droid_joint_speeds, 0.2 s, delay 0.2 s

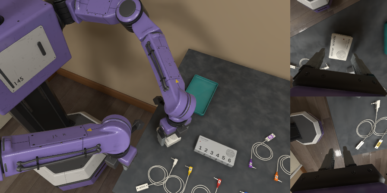R joints 113 19 59 85 91 83 -62, 540 -68 78, 0 0 -100, 100 5 0, 30. L joints 103 13 56 58 -38 -85 33, 628 119 38, 0 0 -100, 47 88 0, 84. Torso joints 677. Camera 720 -223 762, -30 49 -82, 85 53 1

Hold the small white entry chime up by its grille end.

[0.00, 0.00, 0.00, -0.01, 0.00, 0.00, 0.00, 0.68, -0.04, -0.02, -0.01, -0.04, 0.01, 0.01, -0.04, 0.23, 0.000]
